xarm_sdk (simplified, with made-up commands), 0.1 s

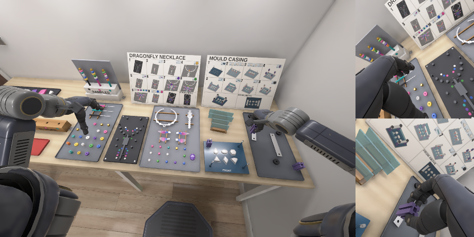R 503 -326 118, 2 -15 -99, 100 3 2, 17, tips 15 30 124, 24 61 126, 6 62 126, -10 43 55, -22 42 51. L 403 368 230, 0 0 -100, -100 0 0, 96, tips 15 12 123, 21 -106 124, 4 -106 125, -13 -107 122, -28 -104 102. Base. Camera 107 7 663, 60 5 -80, 9 -100 0
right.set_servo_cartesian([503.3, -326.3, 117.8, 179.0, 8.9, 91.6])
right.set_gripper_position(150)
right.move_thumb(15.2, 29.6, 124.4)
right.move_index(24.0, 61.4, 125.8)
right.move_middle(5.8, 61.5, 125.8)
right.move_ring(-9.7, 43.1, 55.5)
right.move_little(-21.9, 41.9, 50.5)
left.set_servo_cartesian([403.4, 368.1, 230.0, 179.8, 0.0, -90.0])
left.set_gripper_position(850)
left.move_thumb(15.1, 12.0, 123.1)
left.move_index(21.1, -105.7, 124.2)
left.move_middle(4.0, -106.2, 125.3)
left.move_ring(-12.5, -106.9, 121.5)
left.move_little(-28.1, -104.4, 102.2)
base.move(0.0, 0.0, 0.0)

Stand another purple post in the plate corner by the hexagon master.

right.set_servo_cartesian([465.2, -289.7, 126.4, 179.6, 9.0, 91.2])
right.set_gripper_position(21)
right.move_thumb(16.2, 44.7, 119.5)
right.move_index(22.5, 52.9, 122.8)
right.move_middle(6.1, 55.0, 122.4)
right.move_ring(-9.9, 43.4, 55.3)
right.move_little(-21.6, 41.9, 50.5)
left.set_servo_cartesian([403.6, 368.1, 229.9, 179.8, -0.1, -90.0])
